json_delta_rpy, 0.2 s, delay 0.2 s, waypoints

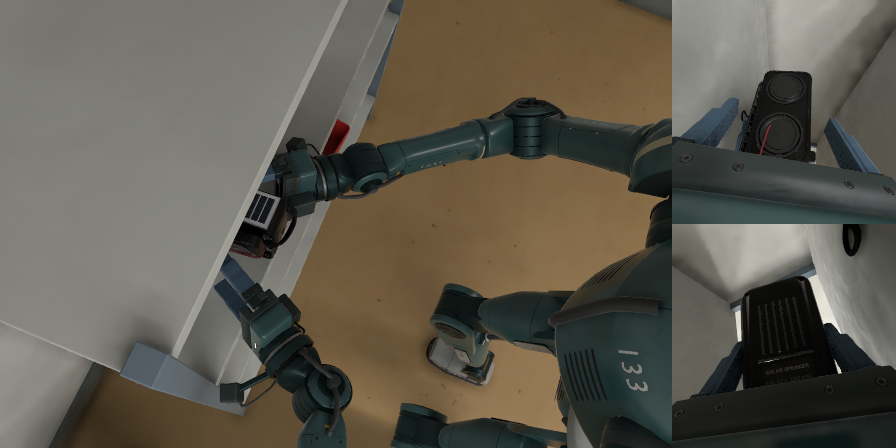R 609 -13 986, 74 67 10, -6 22 -97, 88. L 573 89 1008, 87 -47 -12, 5 -16 99, 102. Camera 427 239 1805, 4 -33 -94, -93 -37 9

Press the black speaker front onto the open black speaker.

{"right": {"position": {"x": -0.3, "y": 0.2, "z": 1.0}, "rotation": {"roll": 0.3, "pitch": -0.2, "yaw": 0.0}, "grip": 0.71}, "left": {"position": {"x": -0.2, "y": -18.8, "z": -6.5}, "rotation": {"roll": -10.7, "pitch": -0.2, "yaw": 2.8}}}
